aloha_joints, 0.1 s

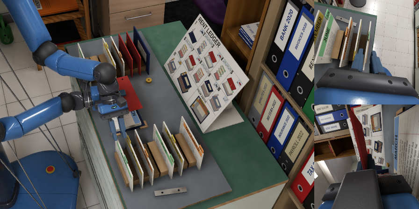R joints -47 -9 88 74 37 19, 490 40 123, 98 21 0, 0 0 -100, 8. L joints -38 18 94 19 -79 151, 489 -193 167, 22 -58 -79, -93 -36 0, 22. Torso joints 803. Base. Camera 552 -1041 1309, 5 66 -75, 100 -2 5
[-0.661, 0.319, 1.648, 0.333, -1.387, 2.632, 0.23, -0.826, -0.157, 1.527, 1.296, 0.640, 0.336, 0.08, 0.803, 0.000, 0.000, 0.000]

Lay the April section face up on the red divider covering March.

[-0.662, 0.312, 1.595, 0.333, -1.344, 2.616, 0.23, -0.826, -0.157, 1.524, 1.291, 0.641, 0.342, 0.00, 0.803, 0.000, 0.000, 0.000]
